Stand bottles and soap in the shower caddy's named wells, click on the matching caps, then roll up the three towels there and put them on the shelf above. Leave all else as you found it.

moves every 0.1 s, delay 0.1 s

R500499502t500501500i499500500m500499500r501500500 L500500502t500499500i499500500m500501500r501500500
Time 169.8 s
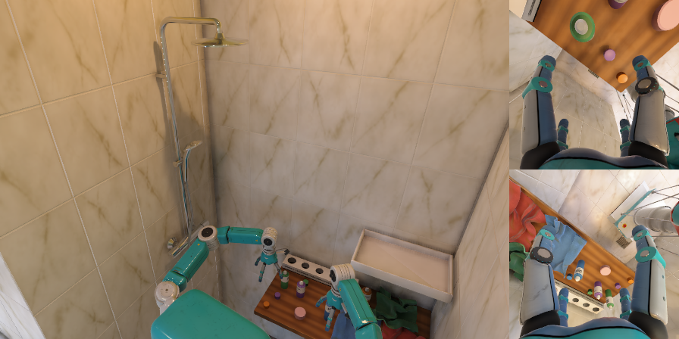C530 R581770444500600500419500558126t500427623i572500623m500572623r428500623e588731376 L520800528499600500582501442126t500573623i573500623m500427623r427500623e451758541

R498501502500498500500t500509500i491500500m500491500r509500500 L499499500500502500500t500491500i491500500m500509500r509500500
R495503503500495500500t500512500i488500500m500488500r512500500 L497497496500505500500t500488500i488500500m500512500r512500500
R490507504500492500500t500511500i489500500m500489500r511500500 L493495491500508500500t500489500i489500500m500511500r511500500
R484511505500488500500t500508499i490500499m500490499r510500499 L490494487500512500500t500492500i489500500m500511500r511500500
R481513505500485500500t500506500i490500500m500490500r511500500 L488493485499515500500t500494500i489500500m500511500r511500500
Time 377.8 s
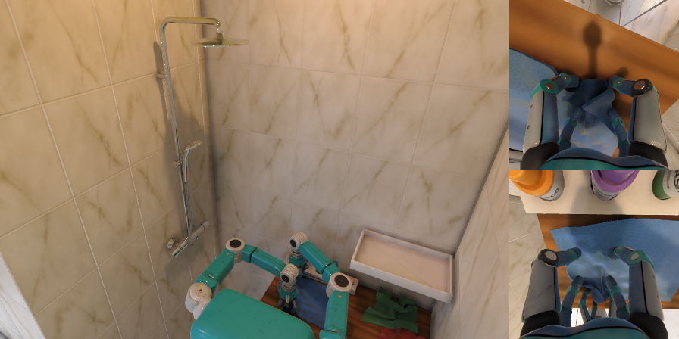C530 R559817541500600500528500404052t500467623i533500623m500533623r467500623e592772477 L542835505500600500419500442058t500535623i536500623m500464623r462500623e480778540

Lt500495500i495500500m500505500r505500500
Lt500495500i495500500m500505500r505500500
Lt500495500i495500500m500505500r505500500
Lt500495500i495500500m500505500r505500500
Lt500495500i495500500m500505500r505500500
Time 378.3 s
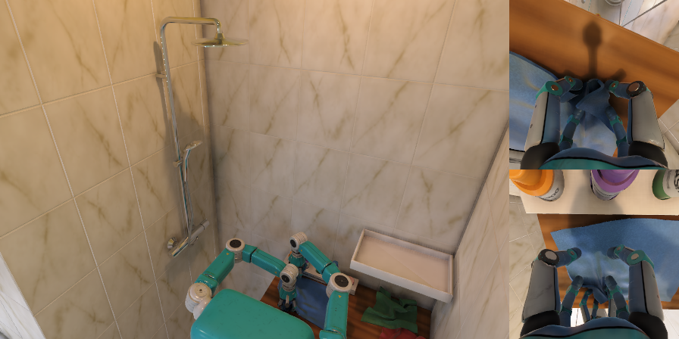C530 R559817541500600500528500404052t500467623i533500623m500533623r467500623e592772477 L542835505500600500419500442043t500528623i530500623m500471623r468500623e480778540

Lt500495500i495500500m500505500r505500500
Lt500495500i494500500m500505500r505500500
Lt500495500i494500500m500505500r505500500
Lt500495500i494500500m500505500r506500500
Lt500495500i494500500m500505500r506500500
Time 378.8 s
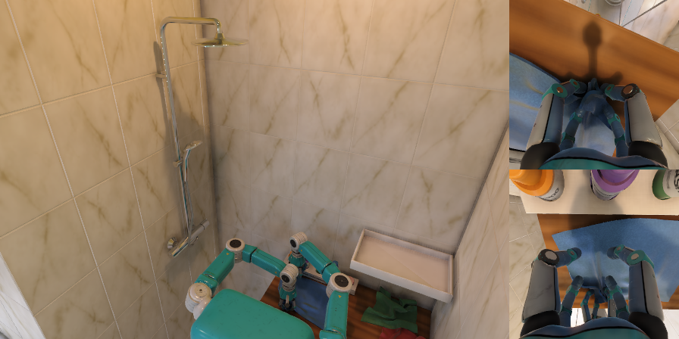C530 R559817541500600500528500404052t500467623i533500623m500533623r467500623e592772477 L542835505500600500419500442030t500520623i523500624m500477623r473500624e480778540

Lt500494500i494500500m500506500r506500500
Lt500494500i493500500m500506500r506500500
Lt500494499i492500499m500506499r507500499
Lt500493499i492500498m500506499r507500499
Lt500494499i491500498m500506499r506500499
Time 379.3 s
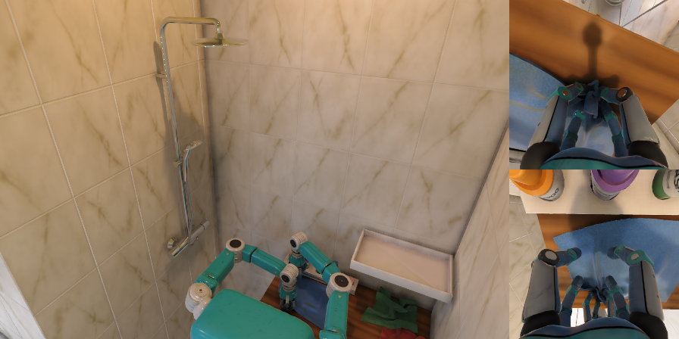C530 R559817541500600500528500404052t500467623i533500623m500533623r467500623e592772477 L542835505500600500419500442016t500514624i518500625m500484623r481500623e480778540

Lt500494500m500506500r506500500
Lt500499499i496500498m500506499
Lm500507499r506500500
Lm500504499r508500499
Lr508500499
Lm500503498
